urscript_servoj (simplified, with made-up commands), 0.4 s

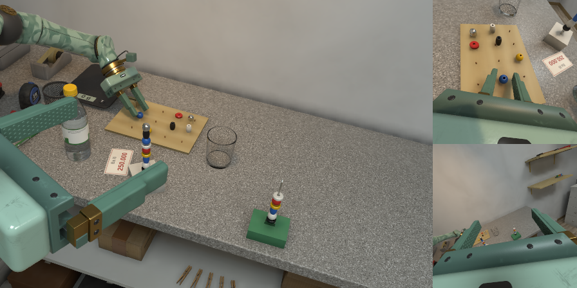R joints 65 66 -1 140 -118 77 16, 373 -215 1447, 80 60 -7, 60 -80 -3, 110. L joints 56 71 -81 52 -44 72 -124, 474 526 937, 47 -61 -64, -79 -62 0, 33. Torso joints 401. Base. Camera 375 -514 1699, 25 73 -64, 97 -23 11
right: servoj([1.1261, 1.1568, -0.0213, 2.4439, -2.0624, 1.3374, 0.2729])
right: rq_move(0)
left: servoj([0.9791, 1.2401, -1.4098, 0.8990, -0.7673, 1.2523, -2.1704])
left: rq_move(179)
set_torso([0.401])
set_base([0.000, 0.000, 0.0000])

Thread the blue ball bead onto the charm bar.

left: servoj([0.9549, 1.2045, -1.4050, 0.8509, -0.7542, 1.2551, -2.2003])
set_base([0.000, 0.000, -0.0005])
